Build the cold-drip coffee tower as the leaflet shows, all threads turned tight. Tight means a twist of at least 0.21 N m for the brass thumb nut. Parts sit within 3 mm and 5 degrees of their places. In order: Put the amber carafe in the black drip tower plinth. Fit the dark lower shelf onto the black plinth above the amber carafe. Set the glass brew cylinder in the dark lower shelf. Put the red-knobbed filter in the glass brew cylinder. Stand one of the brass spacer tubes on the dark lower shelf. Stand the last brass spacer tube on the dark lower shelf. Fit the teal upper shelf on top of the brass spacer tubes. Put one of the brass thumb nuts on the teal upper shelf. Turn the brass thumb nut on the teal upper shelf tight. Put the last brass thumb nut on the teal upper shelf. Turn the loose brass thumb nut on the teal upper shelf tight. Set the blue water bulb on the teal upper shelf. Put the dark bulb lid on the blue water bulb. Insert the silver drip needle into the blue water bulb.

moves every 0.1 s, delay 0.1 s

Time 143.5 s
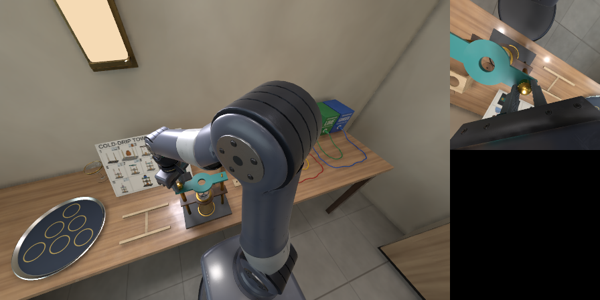C546 R458632330499600500448500414027e513528283

R502500499500553500500
R502500499500553500500
R502500499500553500500
R501500499500554500500
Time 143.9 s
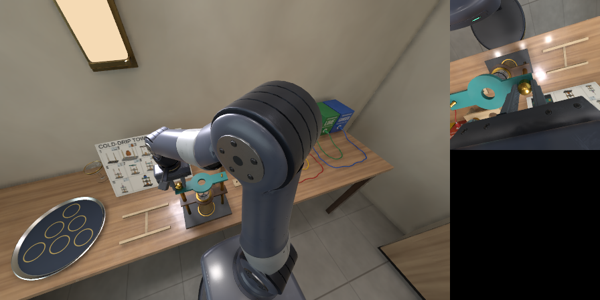C546 R458632330499600500403499477027e513528283

R501500499500554500500
R501500499500553500500
R501500499500554500500
R501500499500553500500
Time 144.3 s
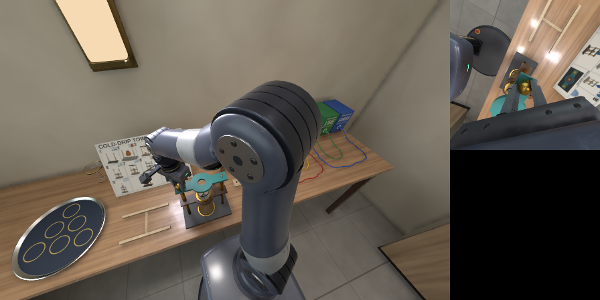C546 R458632330499600500416499554027e513528283

R501500499500554500500
R501500499500554500500
R501500499500553500500
R501500500500554500500
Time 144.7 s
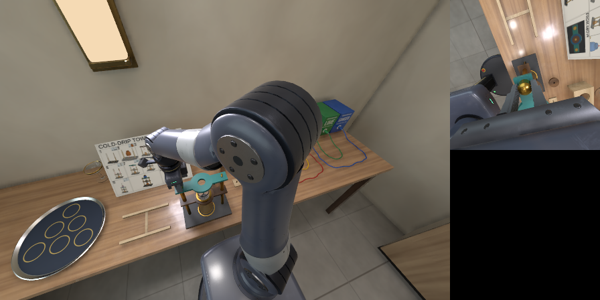C546 R458632330499600500480500598027e513528283

R501500500500550500510
R501500500500531500509
hold
R501499500500502500500
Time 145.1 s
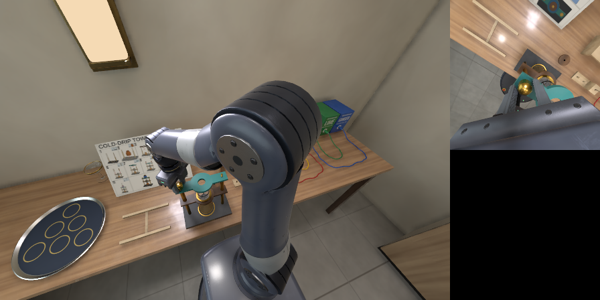C546 R458632330499600500537500593036e513528283

R501499500500497500500
R501499500500477500500
R501500500500457500500
R501500500500448500500
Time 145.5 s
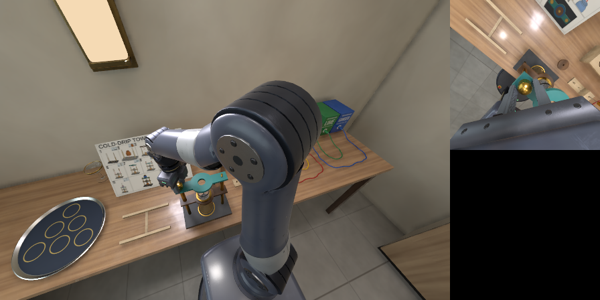C546 R458632330499600500514500599036e513528283

R501500500500446500500
R500499500500446501500
R500499500500445501500
R501500500500445500500
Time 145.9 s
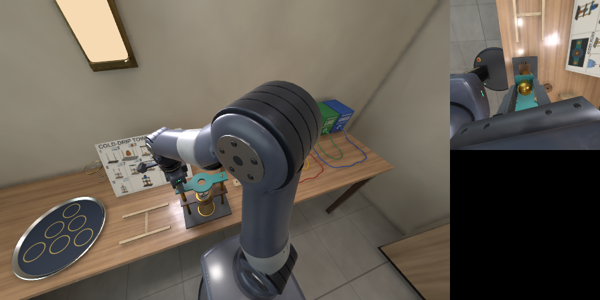C546 R458632330499600500439499579036e513528283

R501500500500445500500
R501499500500446500500
R501499500500446500500
R501500500500446500500
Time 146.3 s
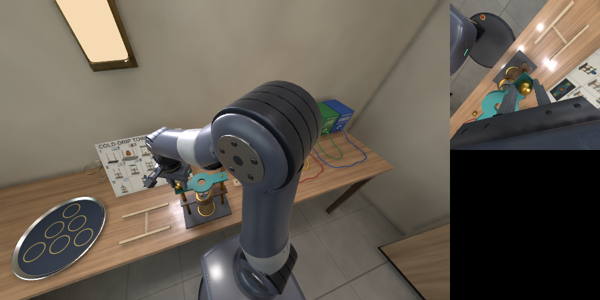C546 R458632330499600500401499510036e513528283

R501500500500446500500
R501500500500445500500
R501499499500445500500
R501499499500446500500
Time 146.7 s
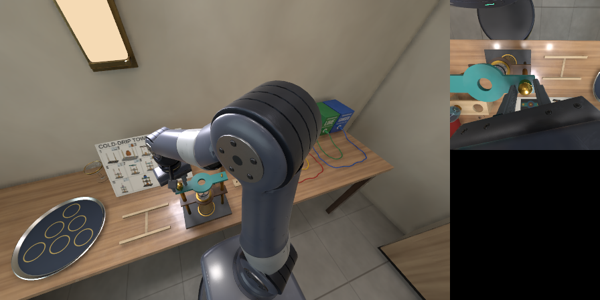C546 R458632330499600500424499434036e513528284

R501499500500446500500
R501500500500446500500
R501500500500446500500
R501500500500445500500
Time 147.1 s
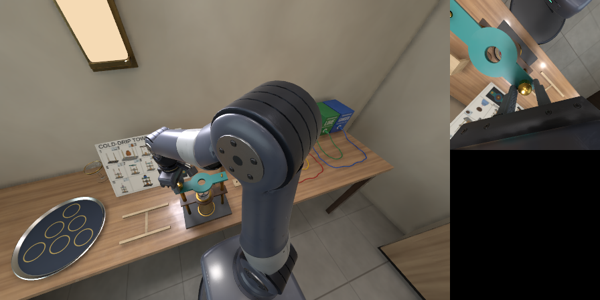C546 R458632330499600500495500400036e513528283

R501500500500445500500
R501499500500445500500
R501499500500445501500
R501499500500445501500
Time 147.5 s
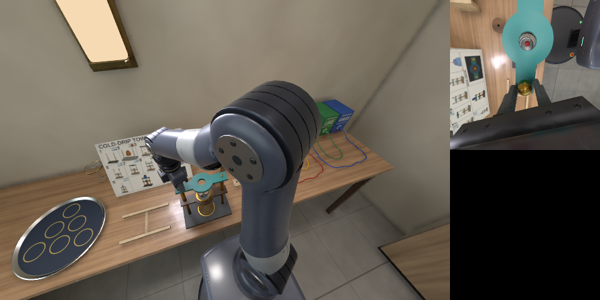C546 R458632330499600500570500428036e513528284

R501500500501447500500
R501500500501446500500
R501500500500449500500
R501499500500468500500
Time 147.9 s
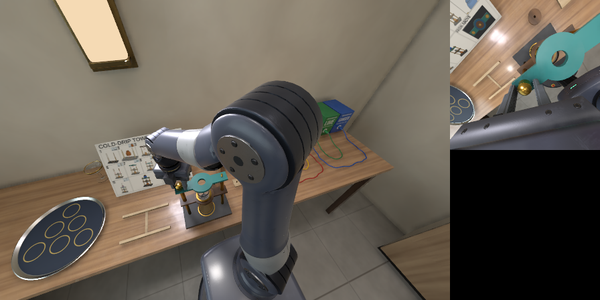C546 R458632330499600500600501500036e513528283

R500499500500488500500
hold
R501500500500500500479
hold
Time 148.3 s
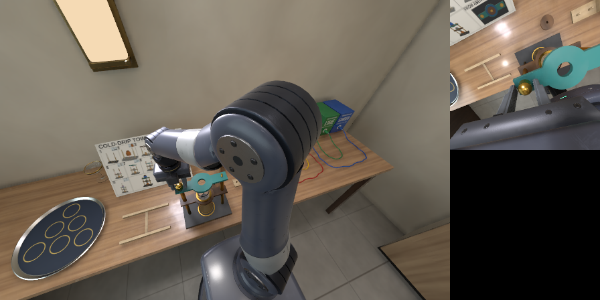C546 R458632330499600500598501520036e513528283

hold
hold
hold
hold
R501500500500523500500
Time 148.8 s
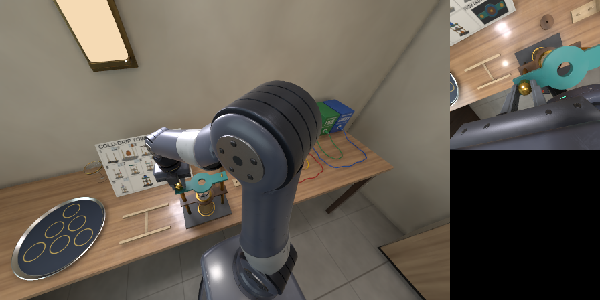C546 R458632330499600500598501520027e513528283

R501500500500545500500
R501500500500553500500
R501500500500553500500
R501500500500554500500
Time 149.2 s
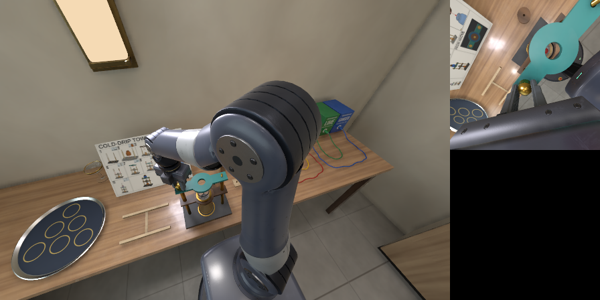C546 R458632330499600500591501459027e513528284

R501500500500553500500
R502499500500553500500
R502499500500553500500
R502499500500553500500
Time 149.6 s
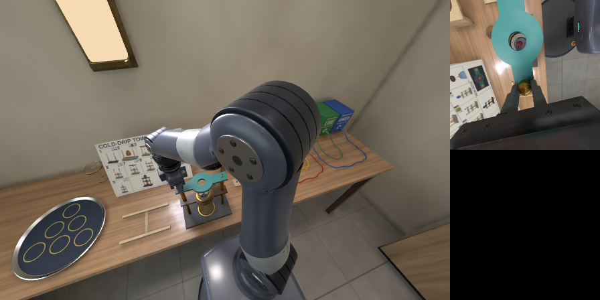C546 R458632330499600500534500406027e513528284

R502499500500553500500
R502499500500553500500
R502499500500554500500
R502499500500553500500
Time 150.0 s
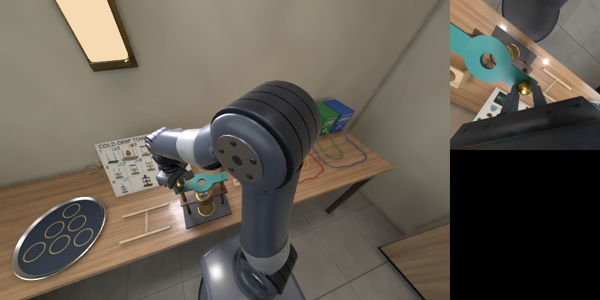C546 R458632330499600500457500410027e513528284

R502499499500554500500
R502499499500554500500
R501499499500553500500
R501499499500553500500
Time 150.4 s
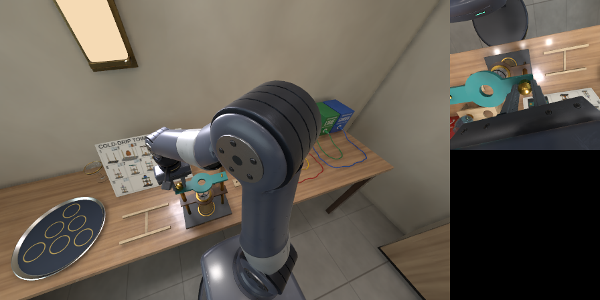C546 R458632330499600500405499468027e513528283

R501499499500550500500
R501499499500537500500
R501499499500524500500
R501499499500517500500
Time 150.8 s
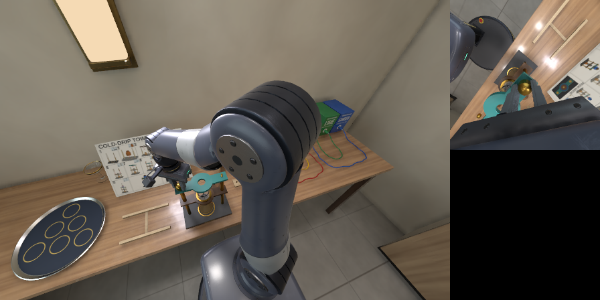C546 R458632330499600500405499530027e513528283

R501499499500515500500
R501499499500515500500
R501499499500515500500
R501499499500515500500
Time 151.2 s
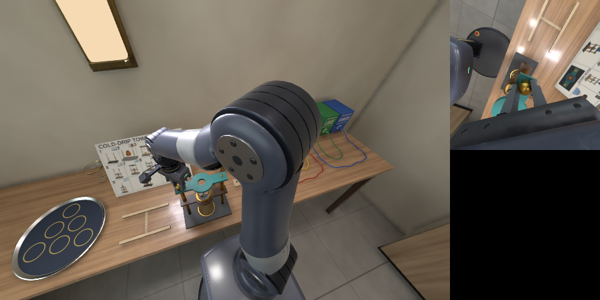C546 R458632330499600500414499552027e513528283

R501499499500515500500
R501499499500515500500
R501499499500514500500
R501499499500511500500
